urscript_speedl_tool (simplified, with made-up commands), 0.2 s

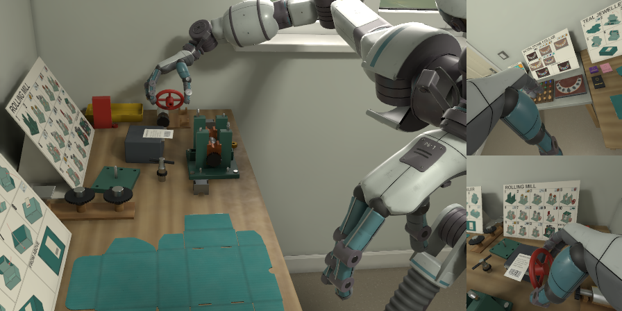R -173 606 1527, 7 81 -58, -99 -1 -14, 85, tips 22 6 154, 34 111 155, 9 112 154. L 200 386 484, 0 100 0, 85 0 52, 119, tips 21 14 152, 30 -130 154, 6 -130 154. Base. Camera 758, 2 47 88, 100 -5 0

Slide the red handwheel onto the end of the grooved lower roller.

right: speedl(in_tool([0.000, -0.117, 0.060, 0.01, 0.64, 0.02]), a=5)
right: rq_move(104)
right: set_thumb([0.000, 0.000, 0.000])
right: set_index([0.000, 0.000, 0.000])
right: set_middle([0.000, 0.000, 0.000])
left: speedl(in_tool([0.000, 0.000, 0.000, 0.00, 0.00, 0.00]), a=5)
left: rq_move(0)
left: set_thumb([0.000, 0.000, 0.000])
left: set_index([0.000, 0.000, 0.000])
left: set_middle([0.000, 0.000, 0.000])
set_base([0.000, 0.000, 0.00])
